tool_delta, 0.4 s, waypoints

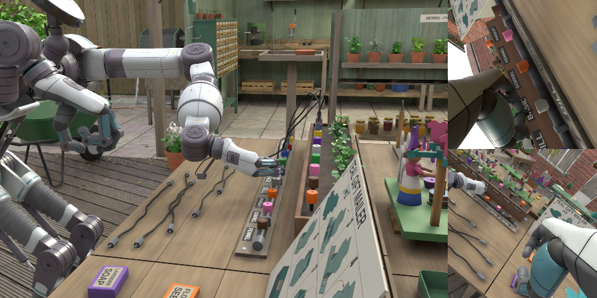R -276 262 867, 0 100 0, 100 0 -6, 9, tips 24 37 133, 26 80 135, 8 54 93. L 153 412 1220, 90 20 40, -40 0 92, 0, tips 24 -44 134, 27 -70 136, 9 -56 78. Base. Camera 499, 0 28 96, 100 1 0

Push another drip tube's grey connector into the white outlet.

R500499501500499500499t500500500i500500500m500500500 L501500500500500500501t502487493i503515490m500500500 B500500500
